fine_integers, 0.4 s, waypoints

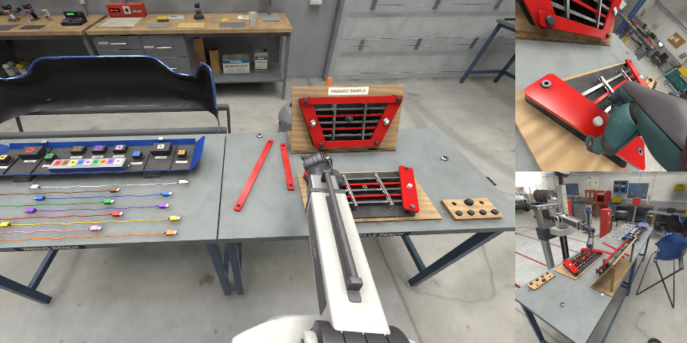R 627 -155 54, 1 2 -100, 36 -93 -2, 30, tips 15 11 123, 15 79 123, 7 32 70, -8 29 64, -17 31 56. Base. Head -3 47. Camera 34 167 803, 68 -4 -73, -5 -100 0
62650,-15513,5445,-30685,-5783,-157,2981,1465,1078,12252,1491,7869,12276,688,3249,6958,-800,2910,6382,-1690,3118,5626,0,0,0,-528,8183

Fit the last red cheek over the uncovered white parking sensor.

62608,-15536,5080,-30681,-5779,-161,1468,1467,1678,12202,1541,7219,12276,687,3259,6951,-858,2940,6220,-1647,3067,5773,-2,18,0,-534,8181
